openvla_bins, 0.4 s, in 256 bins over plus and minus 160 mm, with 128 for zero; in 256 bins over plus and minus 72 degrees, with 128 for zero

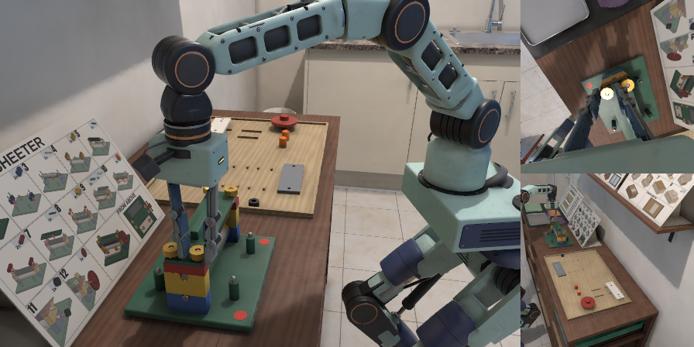R -99 112 696, 0 90 44, -94 -14 30, 33. Base. Camera 548, -1 -90 -44

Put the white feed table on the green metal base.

122 93 132 128 127 128 61 128 128 128
